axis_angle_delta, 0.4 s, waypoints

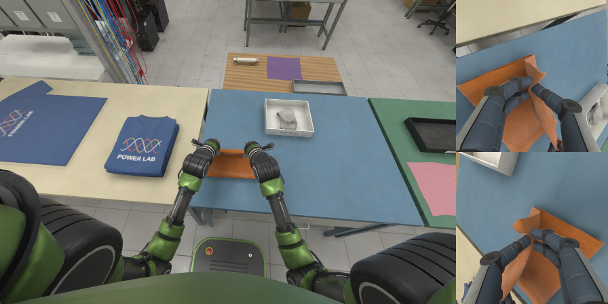R 540 -60 893, 51 0 -86, -74 -51 -44, 0, tips 0 -9 145, 12 6 146, -12 5 146. L 540 112 891, 52 1 -86, 78 -43 46, 0, tips 0 7 145, 12 -6 145, -12 -5 146. Base. Camera 99 6 1601, 52 5 -85, 9 -100 0

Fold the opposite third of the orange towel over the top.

right position: -4.2 -0.1 -5.3; rotation: -0.29 -0.73 0.62 5.7; thumb: 0.0 2.9 -1.9; index: 0.0 -2.3 -1.2; middle: 0.0 -2.3 -1.3
left position: -4.1 -0.1 -5.1; rotation: 0.36 -0.72 -0.59 5.9; thumb: 0.0 -2.9 -1.9; index: 0.0 2.2 -1.2; middle: 0.0 2.3 -1.2
base: 0.0 0.0 0.0
